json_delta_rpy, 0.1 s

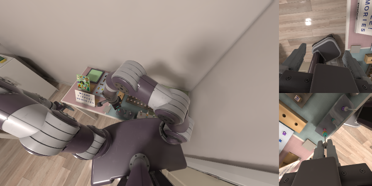R 300 117 167, 1 0 -100, -91 -42 -1, 11. L 263 445 235, 0 1 -100, 74 -68 0, 94. Base. Camera 7 -7 860, 49 -8 -87, -15 -99 0

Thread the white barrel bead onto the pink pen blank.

{"right": {"position": {"x": 0.0, "y": 0.0, "z": -1.2}, "grip": 0.00}}
